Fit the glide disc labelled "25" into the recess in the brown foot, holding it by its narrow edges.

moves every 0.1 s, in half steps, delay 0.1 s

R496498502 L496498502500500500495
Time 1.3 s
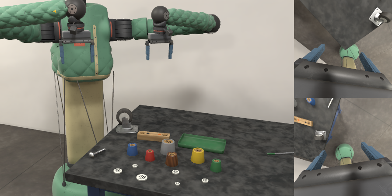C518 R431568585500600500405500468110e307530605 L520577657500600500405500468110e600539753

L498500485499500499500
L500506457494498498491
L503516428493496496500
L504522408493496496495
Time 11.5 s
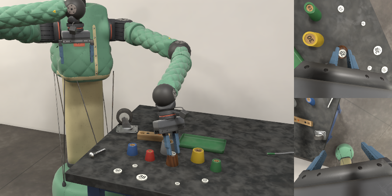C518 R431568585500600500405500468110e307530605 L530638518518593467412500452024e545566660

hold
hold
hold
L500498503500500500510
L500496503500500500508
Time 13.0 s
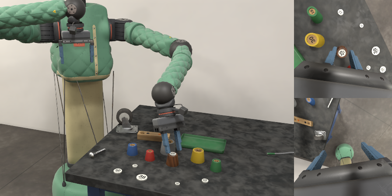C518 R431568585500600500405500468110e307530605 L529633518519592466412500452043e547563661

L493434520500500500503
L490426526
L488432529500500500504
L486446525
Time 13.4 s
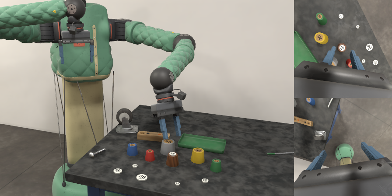C518 R431568585500600500405500468110e307530605 L527619522519592465412500453050e552556664

L493468517
hold
hold
hold
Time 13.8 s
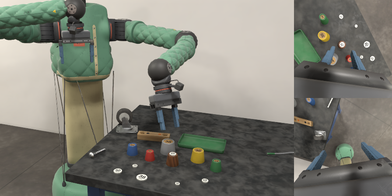C518 R431568585500600500405500468110e307530605 L526615524519592466412500452050e553554665

hold
hold
hold
hold
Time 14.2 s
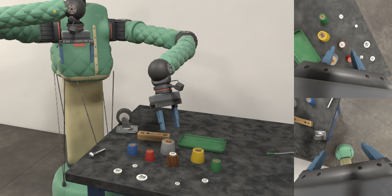C518 R431568585500600500405500468110e307530605 L526615524519592466412500452050e553554665

L500496503
hold
hold
hold
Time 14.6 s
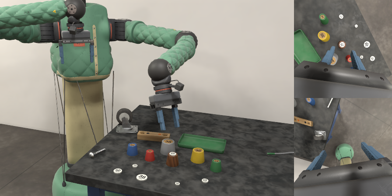C518 R431568585500600500405500468110e307530605 L526615524519592466412500452050e553554665

done
